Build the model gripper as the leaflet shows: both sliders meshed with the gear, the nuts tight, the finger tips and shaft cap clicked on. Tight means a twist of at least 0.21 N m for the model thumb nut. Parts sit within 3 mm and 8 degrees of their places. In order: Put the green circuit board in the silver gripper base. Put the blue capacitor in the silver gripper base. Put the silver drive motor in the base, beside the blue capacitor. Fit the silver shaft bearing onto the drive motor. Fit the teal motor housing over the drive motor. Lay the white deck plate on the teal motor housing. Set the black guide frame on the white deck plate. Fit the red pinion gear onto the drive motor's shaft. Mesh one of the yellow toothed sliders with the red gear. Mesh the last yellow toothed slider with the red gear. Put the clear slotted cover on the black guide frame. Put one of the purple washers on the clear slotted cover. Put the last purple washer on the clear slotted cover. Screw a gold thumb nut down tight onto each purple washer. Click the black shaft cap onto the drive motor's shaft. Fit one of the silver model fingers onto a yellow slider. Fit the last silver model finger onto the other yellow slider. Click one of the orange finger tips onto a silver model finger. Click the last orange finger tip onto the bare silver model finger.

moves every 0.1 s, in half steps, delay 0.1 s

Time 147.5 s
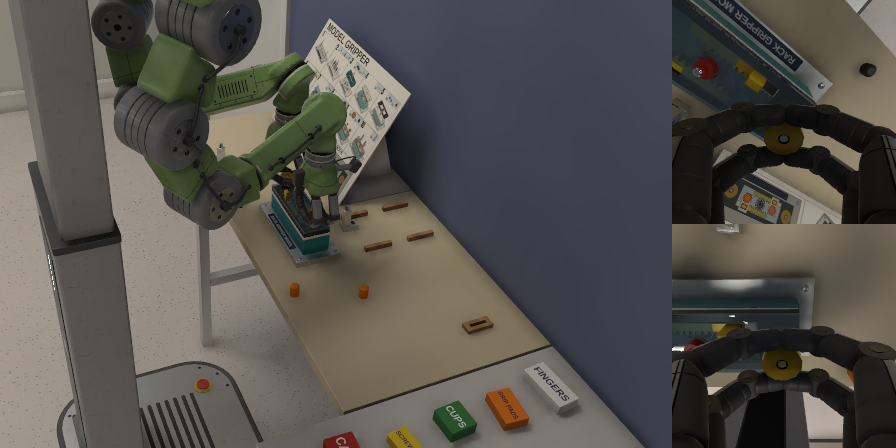C536 R504731576500600500533501406000t519493629i518504629m482504629r482494629e456674515 L487730610500600500417500556000t518506629i518495629m482494630r482506629e412685609

R500498500500624500500 L496498498500624500500e500502500
R500500500500624500500 L496498498500624500500
R500500500500624500500 L496500500500626500500
R500500500498624499500 L496500500501626498500
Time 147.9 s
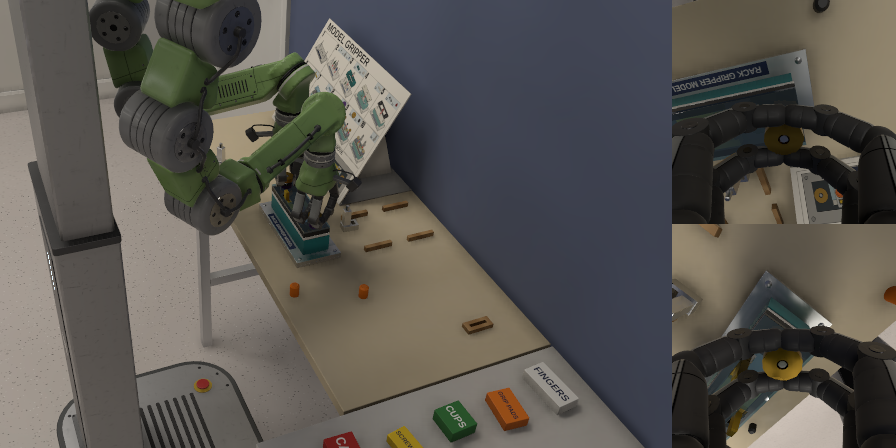C536 R503731576500600500447500415000t519493629i518504629m482505629r482494629e456677516 L487730610500600500492500600000t518505629i518495629m482494630r482506629e412685609

R500500500498624499500 L496498500501624498500
R502500501500622500500 L496500500500624500500
R501500498500622500500 L496500500500624500500
R501500498500624500500e501504503 L496498500500624500500e498500499
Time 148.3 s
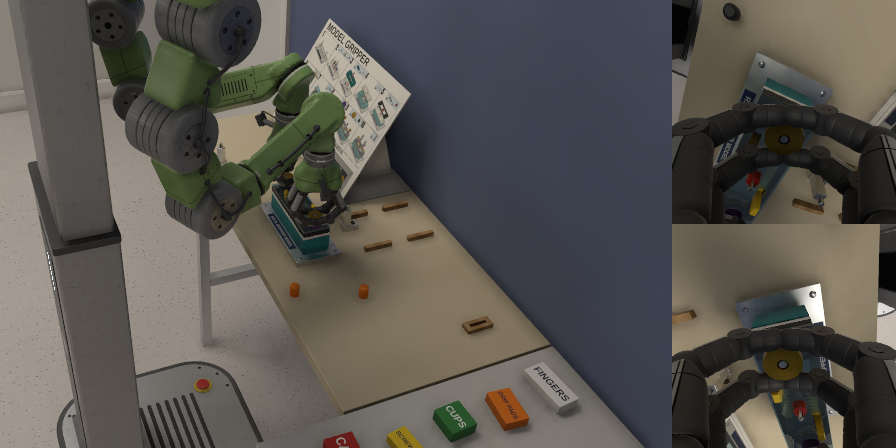C536 R503731576500600501401500488000t519494629i518504629m482505629r482494629e456680516 L487731610500600500573500569000t518505629i518495629m482495630r482506630e412683609

R501500498500624500500 L496500500500626500500
R501500498500624500500 L496500500501626498500
R501500498499624502500 L496498500501624498500
R501500498499624502500 L496500498501624498500
